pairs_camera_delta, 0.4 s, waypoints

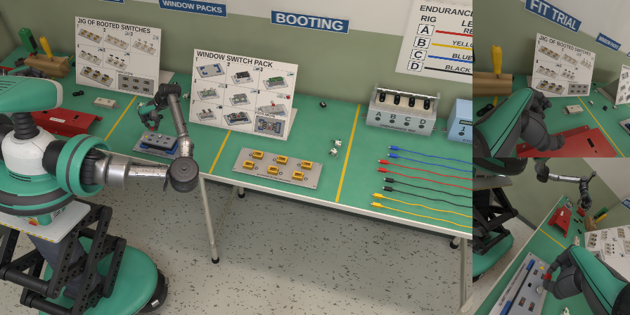R -325 -118 1774, 6 66 75, -94 -22 26, 3, tips 15 34 124, 16 58 126, 7 45 63, -10 42 56, -22 41 51. L -814 -306 1926, 80 56 20, -35 72 -60, 41, tips 15 -8 124, 15 -85 126, 6 -43 74, -10 -40 66, -21 -39 60. Base. Camera 1338, -6 -66 -75

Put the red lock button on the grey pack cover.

R: position x=+12 y=+17 z=-14 rotation rx=-0.5 ry=-0.3 rz=-0.3 grip=-3 thumb thumb_x=+1 thumb_y=+11 thumb_z=-3 index index_x=+2 index_y=-11 index_z=-4 middle middle_x=+0 middle_y=+0 middle_z=+0 ring ring_x=+0 ring_y=-1 ring_z=+0 little little_x=+1 little_y=-1 little_z=+1 | L: position x=+1 y=+0 z=+0 rotation rx=+0.0 ry=-0.1 rz=+0.0 grip=-1 thumb thumb_x=+0 thumb_y=+0 thumb_z=+0 index index_x=-1 index_y=+0 index_z=+0 middle middle_x=+0 middle_y=+0 middle_z=+0 ring ring_x=+0 ring_y=+0 ring_z=+0 little little_x=+0 little_y=+0 little_z=+0 | base forward=+0 left=+0 turn_left=+0.0
